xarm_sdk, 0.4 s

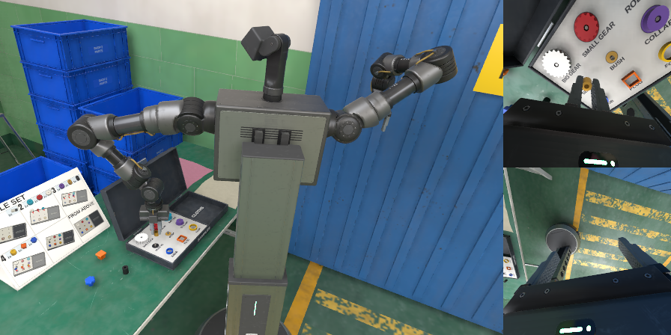R 374 -492 1299, 0 0 -100, -1 -100 0, 110. L 88 415 891, 0 0 -100, 8 -100 0, 17. Base. Camera -997 122 1845, 87 -6 -50, -3 -100 8
right.set_servo_cartesian([374.3, -492.1, 1299.1, -179.8, 0.2, -0.4])
right.set_gripper_position(850)
left.set_servo_cartesian([88.3, 415.3, 890.9, 179.8, 0.0, 4.5])
left.set_gripper_position(129)
base.move(0.0, 0.0, 0.0)

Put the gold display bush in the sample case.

right.set_servo_cartesian([374.0, -492.2, 1299.2, -179.8, 0.2, -0.4])
left.set_servo_cartesian([132.1, 381.1, 885.0, 180.0, 0.5, 7.3])
left.set_gripper_position(0)
base.move(0.1, 0.0, 0.0)
